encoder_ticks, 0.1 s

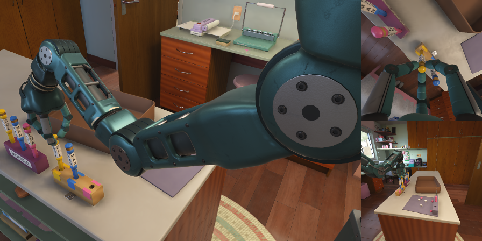R joints 24 44 78 18 -86 156, 609 -201 168, 0 0 -100, -100 -8 0, 18, tips 0 -17 152, 16 9 153, -15 9 152. Torso joints 672. Base. Camera 158 244 614, 20 -80 -56, -96 -28 6
2323,2550,2933,2252,1070,3818,18,0,-17,152,16,9,153,-15,9,152,672,0,0,2048

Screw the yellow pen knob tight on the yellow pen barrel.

2356,2598,2831,2433,981,3521,23,0,-19,152,17,10,153,-16,10,152,672,0,0,2048
